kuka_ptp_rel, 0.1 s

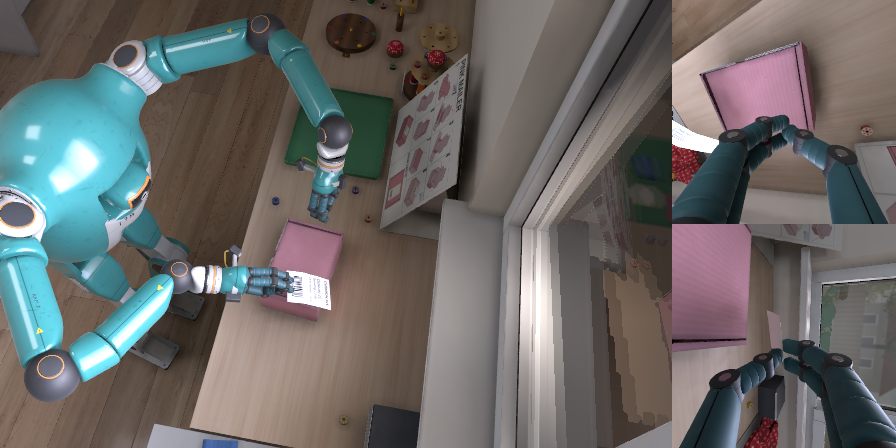R joints 87 67 -77 126 3 -52 91, 587 -77 991, 86 41 -29, 26 12 96, 0, tips 0 -8 145, 12 5 146, -12 5 146. L joints 120 58 -97 77 124 -69 -62, 588 128 984, 2 -31 -95, 17 94 -30, 0, tips 0 6 144, 12 -2 146, -12 -2 146. Torso joints 434. Base. Camera 868 -589 2234, -17 48 -86, 93 38 3

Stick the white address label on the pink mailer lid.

R: PTP_REL {A1 0.04, A2 -0.02, A3 0.01, A4 0.15, A5 0.01, A6 -0.19, A7 -0.03}
R: GRIP(0.2)
L: PTP_REL {A1 0.05, A2 0.19, A3 0.00, A4 0.27, A5 -0.03, A6 0.07, A7 0.08}
